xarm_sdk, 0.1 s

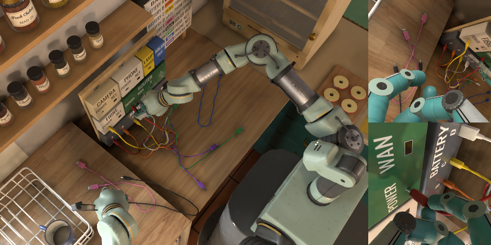R 659 37 164, 55 34 -77, -83 33 -45, 14, tips 0 27 100, 8 2 144, -9 3 145. L 485 339 298, 58 -27 -77, 70 -32 64, 21, tips 0 -29 102, 12 -7 146, -11 -7 146. Base. Camera 148 435 1333, 27 -36 -89, -77 -64 2
right.set_servo_cartesian([658.5, 37.1, 163.6, -149.7, 27.3, -96.5])
right.set_gripper_position(82)
right.move_thumb(0.0, 27.1, 99.5)
right.move_index(8.2, 1.8, 144.1)
right.move_middle(-8.5, 3.4, 144.8)
left.set_servo_cartesian([485.2, 338.5, 298.2, 140.0, 0.1, 65.6])
left.set_gripper_position(125)
left.move_thumb(0.0, -28.7, 102.2)
left.move_index(11.6, -6.9, 146.5)
left.move_middle(-11.4, -6.6, 146.3)
base.move(0.0, 0.0, 0.0)

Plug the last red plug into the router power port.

right.set_servo_cartesian([662.5, 36.1, 164.2, -149.5, 27.4, -96.5])
right.set_gripper_position(1)
right.move_index(-5.2, -0.5, 137.0)
right.move_middle(4.8, -1.9, 136.8)
left.set_servo_cartesian([485.4, 338.6, 298.1, 140.0, 0.1, 65.6])
left.set_gripper_position(123)
left.move_thumb(0.0, -27.4, 99.7)
left.move_index(12.5, -7.6, 145.9)
left.move_middle(-11.0, -6.6, 146.4)
base.move(0.1, 0.0, 0.0)
